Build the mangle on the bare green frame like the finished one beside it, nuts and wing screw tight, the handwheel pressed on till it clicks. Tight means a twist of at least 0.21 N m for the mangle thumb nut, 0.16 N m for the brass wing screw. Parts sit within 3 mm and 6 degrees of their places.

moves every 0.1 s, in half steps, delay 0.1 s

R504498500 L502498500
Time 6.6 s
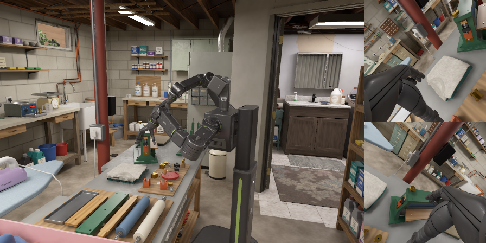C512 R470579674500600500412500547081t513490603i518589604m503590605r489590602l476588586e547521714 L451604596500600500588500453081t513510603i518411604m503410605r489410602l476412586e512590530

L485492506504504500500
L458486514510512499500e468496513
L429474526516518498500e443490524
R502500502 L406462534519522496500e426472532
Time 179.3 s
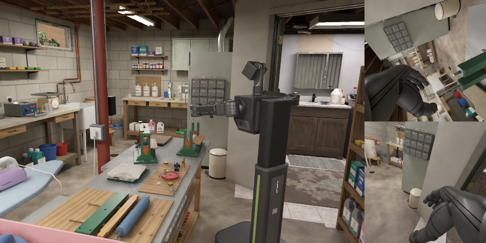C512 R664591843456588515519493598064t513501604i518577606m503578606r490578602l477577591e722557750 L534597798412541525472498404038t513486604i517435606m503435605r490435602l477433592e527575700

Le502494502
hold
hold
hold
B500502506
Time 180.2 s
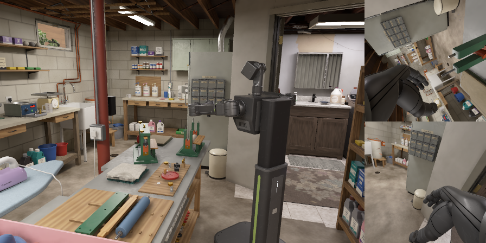C512 R650591843454588512513493599064t513501604i518577606m503578606r490578602l477577591e715557753 L524595790411541519478498403038t513486604i517435606m503435605r490435602l477433592e522573695

L496498496 B499522557
B499525564
B499527571
B499529575
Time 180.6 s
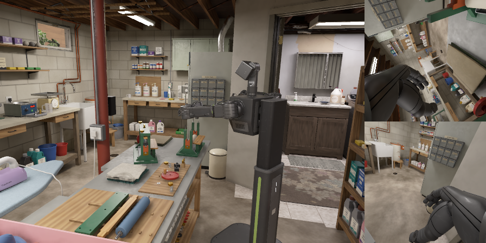C512 R607591838453588504495493600064t513501604i518577606m503578606r490578602l477577591e690557761 L492595763409541503496498400038t513486604i517435606m503435605r490435602l477433592e510573670

B499530577
B499530577
B498529576
B498528573
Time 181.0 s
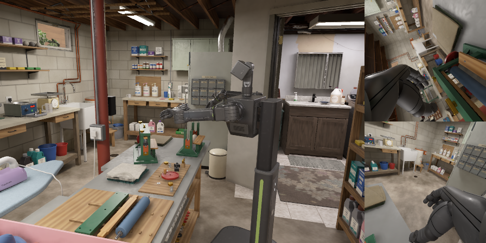C512 R554591819454588493472493596064t513501604i518577606m503578606r490578602l477577591e653557764 L460595720411541482519498402038t513486604i517435606m503435605r490435602l477433592e499573634

B499526568
B500523562
B499520554
B499517545
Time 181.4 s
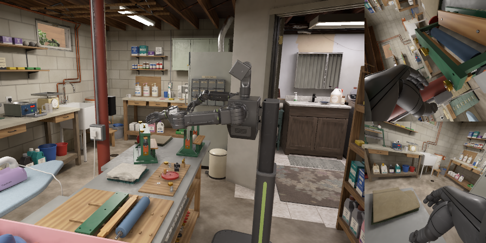C512 R514591794456588484453493588064t513501604i518577606m503578606r490578602l477577591e621557760 L442595678416541464538498408038t513486604i517435606m503435605r490435602l477433592e497572601

B500513534
B501509523
B500505512
hold
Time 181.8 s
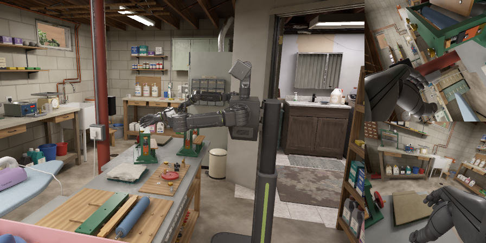C512 R498591781458588480445493584064t513501604i518577606m503578606r490578602l477577591e604557755 L436595658420541457546498411038t513486604i517435606m503435605r490435602l477433592e498572583

hold
hold
hold
hold
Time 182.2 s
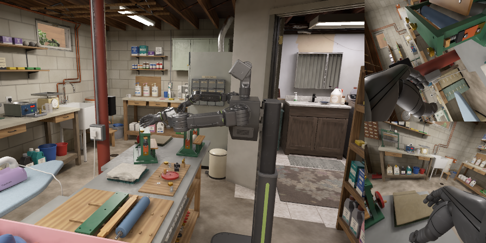C512 R497591780458588479445493583064t513501604i518577606m503578606r490578602l477577591e603557754 L436595658420541456547498412038t513486604i517435606m503435605r490435602l477433592e499573582

hold
hold
hold
hold
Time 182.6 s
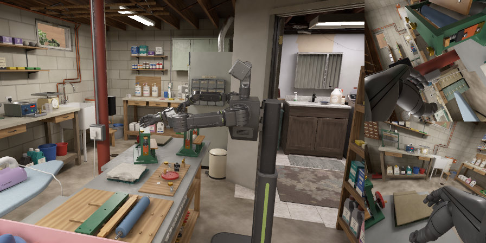C512 R497591780458588480445493583064t513501604i518577606m503578606r490578602l477577591e603557754 L436595657420541456547498412038t513486604i517435606m503435605r490435602l477433592e499573582

hold
hold
L503506468504496496500t500503500i501497499m500497500r500497500l500497500
L507516436511492491500t500509500i501492499m500491500r500491500l500492500
L509526398517486488500t500512500i500489500m500489500r500488500l500492499
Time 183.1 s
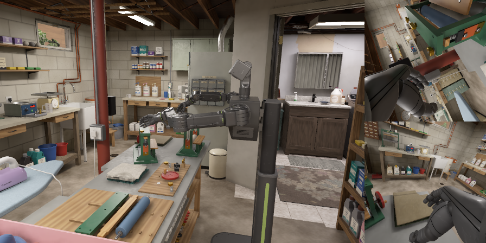C512 R497591780458588479445493583064t513501604i518577606m503578606r490578602l477577591e603557754 L436595656420541456547498412039t513486604i517435606m503435605r490435602l477432592e499573582

L510532372522482484500l500495499
L512536356524480482500l500497499e517522379
L512538350526480481500e526516374
L512540348526478481500
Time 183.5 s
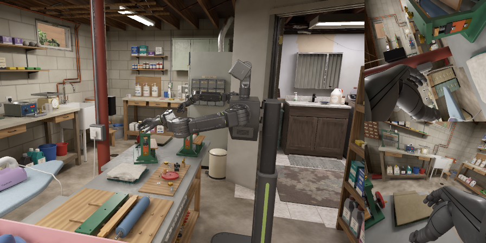C512 R497591780458588479445493583064t513501604i518577606m503578606r490578602l477577591e603557754 L437600639428552455554503416061t513498604i517424606m503424605r490423602l478426592e500577565

L513540346526478479500
L511540346526478479500
L511540344526478479500
L513540344526478479500e564494388
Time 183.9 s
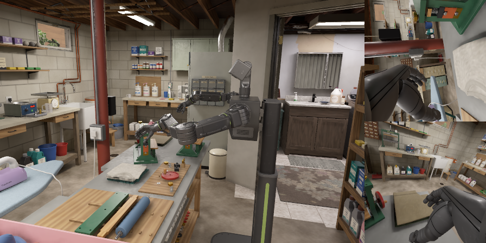C512 R497591780458588479445493583064t513501604i518577606m503578606r490578602l477577591e603557754 L439607615439567456564508424062t513498604i517424606m503424605r490423602l477422591e506579545

L513540344524478481500e570486393
L513540346524478481500
L513542346526478481500
L511544346526478479500
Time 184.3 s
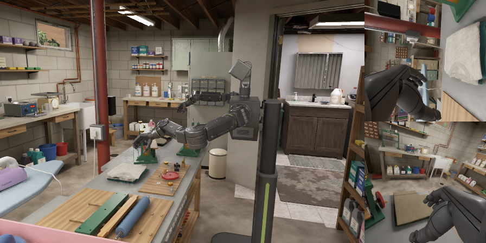C512 R497591780458588479445493583064t513501604i518577606m503578606r490578602l477577591e603557754 L442615590453579460574511433062t513498604i517424606m503424605r490423602l477422591e517578526

L511544346526478479500
L511544346526478481500
L513546346526478481500
L513546346526480481500
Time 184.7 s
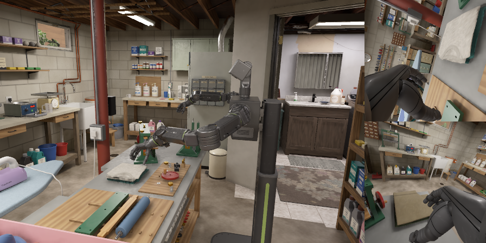C512 R497591780458588479445493583064t513501604i518577606m503578606r490578602l477577591e603557754 L443623566467589468582511444062t513498604i517424606m503424605r490423602l477422591e530574514

L512548348524480481500
L512550348524478481500
L510550348524478482500
L510554348526478483500
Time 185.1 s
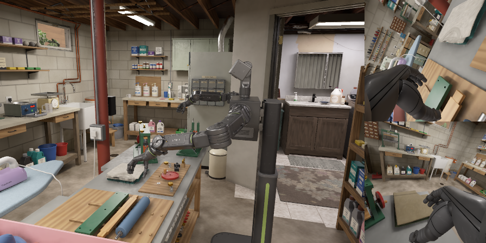C512 R497591780458588479445493583064t513501604i518577606m503578606r490578602l477577591e603557754 L445631542481596478589508456062t513498604i517424606m503424605r490423602l477422591e539570508

L510554350526480483500
L511554358524480482500
L510550370522482486500
L509542394517484488500
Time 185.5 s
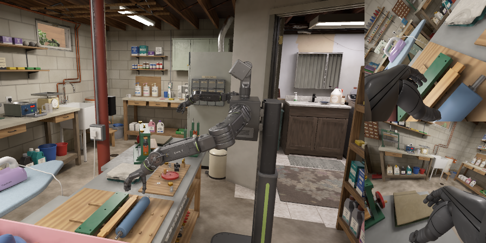C512 R497591780458588480445493583064t513501604i518577606m503578606r490578602l477577591e603557754 L447641518493599491594503467062t513498604i517424606m503424605r490423602l477422591e541571507

L507534416515488492500
L506520446509492495500
hold
hold
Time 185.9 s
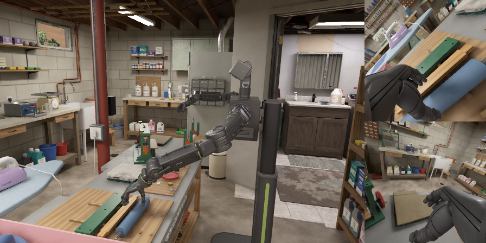C512 R497591780458588480445493583064t513501604i518577606m503578606r490578602l477577591e603557754 L448647503500600500597500474062t513498604i517424606m503424605r490423602l477422591e538575509

L502500498
hold
hold
L502518504
L501538508e485516512
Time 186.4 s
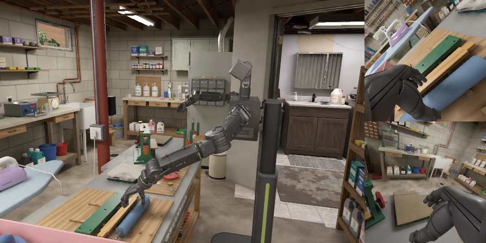C512 R497591780458588480445493583064t513501604i518577606m503578606r490578602l477577591e603557754 L449647502500600500597500475062t513498604i517424606m503424605r490423602l477422591e538576510

L501554508e480524518
L501558506
L502552502
L504542500
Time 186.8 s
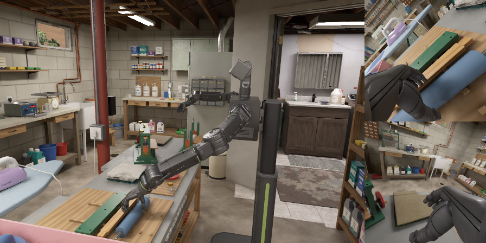C512 R497591780458588480445493583064t513501604i518577606m503578606r490578602l477577591e603557754 L448655503500600500597500475062t513498604i517424606m503424605r490423602l477422591e535579512

L504526500
hold
hold
hold
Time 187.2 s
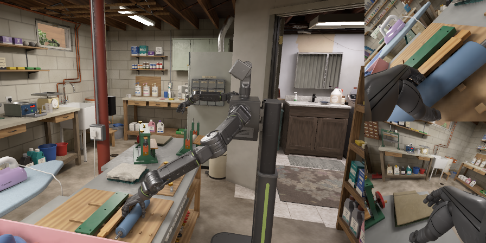C512 R497591780458588480445493583064t513501604i518577606m503578606r490578602l477577591e603557754 L449660503500600500597500475062t513498604i517424606m503424605r490423602l477422591e534582514

hold
hold
hold
L500498502
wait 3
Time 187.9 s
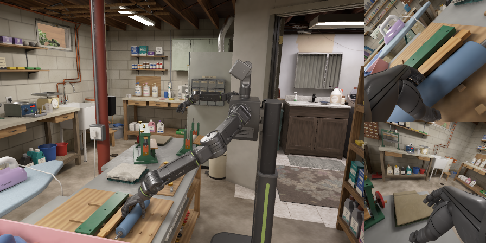C512 R497591780458588480445493583064t513501604i518577606m503578606r490578602l477577591e603557754 L448660503500600500597500475062t513498604i517424606m503424605r490423602l477422591e534582514

Lt500496500i500501500m500503500r500502500l500503501
Lt500494500i500503500m500505500r500504500l500505501
Lr500504500
Lt500495500i500503500m500505500r500505500l500505500
Lt500495500i500503500m500505500r500505500l500505500
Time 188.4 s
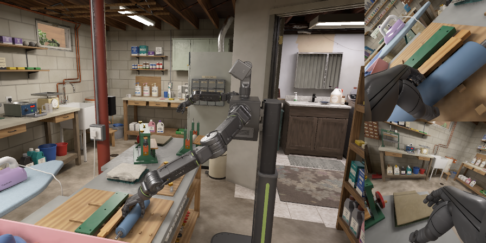C512 R497591780458588480445493583064t513501604i518577606m503578606r490578602l477577591e603557754 L448660503500600500597500475053t513493604i517426606m503428605r490427602l477427592e534582514

Lt500495500i500503500m500505500r500505500l500505500
Lt500495500i500503500m501500500r500505500l500505500
Lt500501500i500504500m500499500r500505500l500505500
Lr500500499l500505500
